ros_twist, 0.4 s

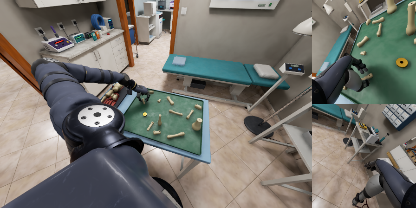R 383 -492 285, 0 0 -100, 99 -17 0, 96, tips 15 -12 123, 21 106 124, 4 106 125, -13 107 122, -28 104 102. L 376 542 36, 0 0 -100, -93 38 0, 22, tips 15 -28 124, 24 -65 125, 6 -66 125, -10 -40 66, -21 -39 60. Base. Head 51 48. Camera 100 61 591, 43 52 -74, 77 -63 0

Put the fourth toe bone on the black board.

right_twist: {linear: {x: 0.000, y: 0.000, z: 0.000}, angular: {x: 0.00, y: 0.00, z: 0.00}}
right_gripper: {position: 0.096}
right_thumb: {thumb_x: 0.000, thumb_y: 0.000, thumb_z: 0.000}
right_index: {index_x: 0.000, index_y: 0.000, index_z: 0.000}
right_middle: {middle_x: 0.000, middle_y: 0.000, middle_z: 0.000}
right_ring: {ring_x: 0.000, ring_y: 0.000, ring_z: 0.000}
right_little: {little_x: 0.000, little_y: 0.000, little_z: 0.000}
left_twist: {linear: {x: 0.001, y: 0.000, z: -0.034}, angular: {x: 0.00, y: 0.00, z: 0.00}}
left_gripper: {position: 0.022}
left_thumb: {thumb_x: 0.000, thumb_y: 0.000, thumb_z: 0.000}
left_index: {index_x: 0.000, index_y: 0.000, index_z: 0.000}
left_middle: {middle_x: 0.000, middle_y: 0.000, middle_z: 0.000}
left_ring: {ring_x: 0.000, ring_y: 0.000, ring_z: 0.000}
left_little: {little_x: 0.000, little_y: 0.000, little_z: 0.000}
cmd_vel: {linear: {x: 0.000, y: 0.000}, angular: {z: 0.000}}
head: {pan: 0.00, tilt: 0.00}
